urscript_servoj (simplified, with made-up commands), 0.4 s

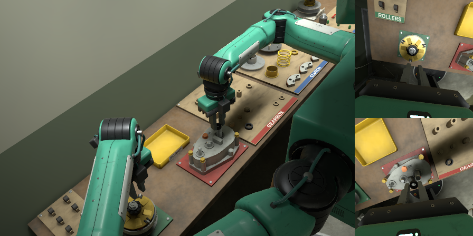R joints 84 19 -84 115 -93 97 -71, 444 5 133, -1 -1 -100, -24 -97 1, 22. L joints 94 76 -87 127 -85 95 51, 439 360 175, 0 0 -100, -1 -100 0, 19. Torso joints 611. Base. Camera -32 628 880, 54 -51 -67, -75 -66 -10
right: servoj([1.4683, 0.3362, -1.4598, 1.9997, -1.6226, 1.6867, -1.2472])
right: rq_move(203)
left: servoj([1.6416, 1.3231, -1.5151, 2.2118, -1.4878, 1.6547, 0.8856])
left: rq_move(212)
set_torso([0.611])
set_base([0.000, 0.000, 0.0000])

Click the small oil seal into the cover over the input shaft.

right: servoj([1.4646, 0.1405, -1.4883, 1.8270, -1.6581, 1.6614, -1.3642])
right: rq_move(232)
left: servoj([1.6423, 1.3213, -1.5147, 2.2129, -1.4871, 1.6552, 0.8884])
